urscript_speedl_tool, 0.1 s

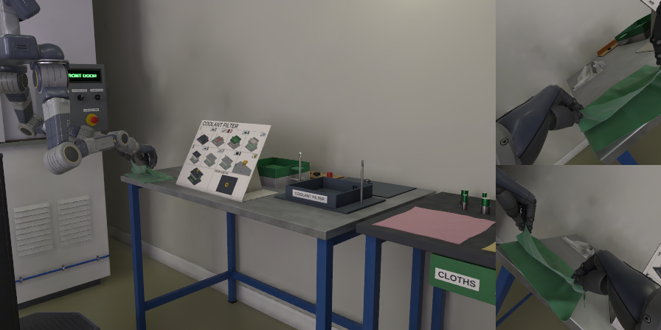R -446 340 1967, 14 90 40, 47 -42 77, 0, tips 13 51 123, 22 55 127, 2 52 128, -13 47 122, -28 49 109. L -561 347 2139, 41 90 15, -77 42 -48, 0, tips 15 -53 122, 24 -57 127, 4 -47 125, -12 -47 122, -27 -49 109. Base. Camera 1270, 0 17 99, 100 1 0

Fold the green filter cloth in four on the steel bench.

speedl(in_tool([0.008, -0.040, 0.024, 0.00, 0.00, 0.00]), a=5) # right
rq_move(255) # right
set_thumb([0.000, 0.000, 0.000]) # right
set_index([0.000, 0.000, 0.000]) # right
set_middle([0.000, 0.000, 0.000]) # right
set_ring([0.000, 0.000, 0.000]) # right
set_little([0.000, 0.000, 0.000]) # right
speedl(in_tool([-0.002, 0.032, 0.030, 0.00, 0.00, 0.00]), a=5) # left
rq_move(255) # left
set_thumb([0.000, 0.000, 0.000]) # left
set_index([0.000, 0.000, 0.000]) # left
set_middle([0.000, 0.000, 0.000]) # left
set_ring([0.000, 0.000, 0.000]) # left
set_little([0.000, 0.000, 0.000]) # left
set_base([0.000, 0.000, 0.00])
